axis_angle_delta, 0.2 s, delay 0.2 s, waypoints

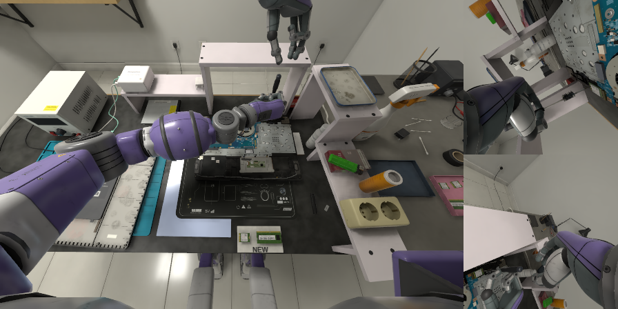R 552 -134 275, -37 -22 -90, 46 -89 2, 26, tips 15 27 124, 23 67 125, 6 67 125, -10 41 66. L 568 -137 139, 96 -26 -11, 26 96 -1, 0, tips 18 -37 105, 19 -54 108, 6 -45 63, -10 -42 56. Base. Head 0 63. Camera 164 0 501, 45 0 -89, 0 -100 0

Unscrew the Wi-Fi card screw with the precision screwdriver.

right position: 0.0 0.1 0.0; gripper: 2.6; thumb: 0.0 -0.1 0.0; index: 0.0 0.0 -0.1; middle: 0.0 -0.1 0.0; ring: 0.1 0.0 0.0
left position: 0.0 0.0 -0.2; rotation: 0.66 -0.75 -0.02 1.1; thumb: 0.4 -2.4 -1.8; index: 0.7 2.6 -2.4; middle: 0.0 0.0 0.0; ring: 0.0 -0.1 -0.1
base: 0.0 0.0 0.0
head: 0.0 -0.1
